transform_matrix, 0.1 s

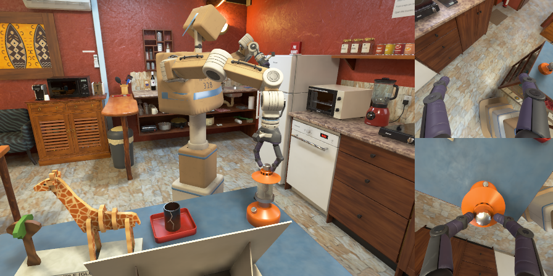R 503 -417 230, 0 0 -100, -91 41 0, 37, tips 0 -27 146, 0 26 147. L 364 330 472, 65 -20 -73, -10 -98 18, 126, tips 0 75 146, 0 -74 147. Base. Camera 669 -1259 614, -41 86 -32, 90 43 0
right matrix: -0.410 -0.912 -0.004 0.503 -0.912 0.410 -0.002 -0.417 0.004 0.003 -1.000 0.230; gripper: 0.037; thumb: 0.000 -0.027 0.146; index: 0.000 0.026 0.147
left matrix: 0.754 -0.099 0.649 0.364 0.046 -0.978 -0.203 0.330 0.655 0.183 -0.733 0.472; gripper: 0.126; thumb: 0.000 0.075 0.146; index: 0.000 -0.074 0.147
base: 0.000 0.000 0.000

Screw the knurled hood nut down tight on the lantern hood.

right matrix: 0.120 -0.993 -0.001 0.503 -0.993 -0.120 -0.001 -0.416 0.001 0.001 -1.000 0.231
left matrix: 0.755 -0.099 0.649 0.364 0.046 -0.978 -0.203 0.330 0.654 0.183 -0.734 0.472
